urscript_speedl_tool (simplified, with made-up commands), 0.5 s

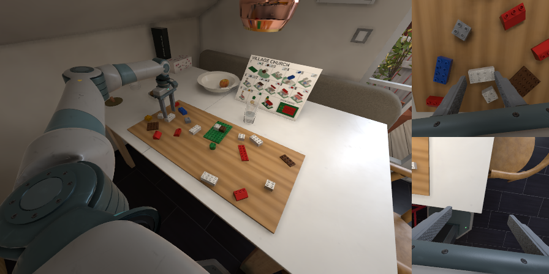R 471 244 11, 0 100 0, 78 0 -62, 128. L -214 521 760, 0 100 0, -49 0 -87, 64. Base. Head 38 43. Camera 575, 0 69 73, 100 0 0

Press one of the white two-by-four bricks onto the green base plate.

right: speedl(in_tool([0.000, 0.000, 0.000, 0.00, 0.00, 0.00]), a=5)
right: rq_move(0)
left: speedl(in_tool([-0.002, 0.007, 0.022, 0.00, 0.00, -0.02]), a=5)
left: rq_move(128)
set_base([0.000, 0.000, 0.000])
set_head([0.00, 0.00])
